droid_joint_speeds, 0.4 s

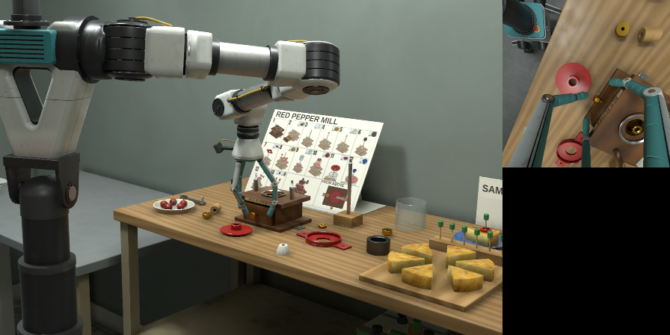R joints 82 68 -106 121 74 -71 83, 467 -330 54, 1 1 -100, 89 -45 1, 69, tips 0 -2 199, 51 30 199, -53 30 200. Torso joints 509. Base. Camera -1251 -803 566, 94 25 -21, 26 -96 1

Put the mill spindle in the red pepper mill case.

[0.28, 0.26, 0.07, -0.02, 0.29, -0.22, -0.59, 0.74, 0.000, 0.000, 0.000, -0.033, -0.020, 0.000, 0.035, -0.020, 0.000, 0.004, 0.000, 0.000, 0.000]
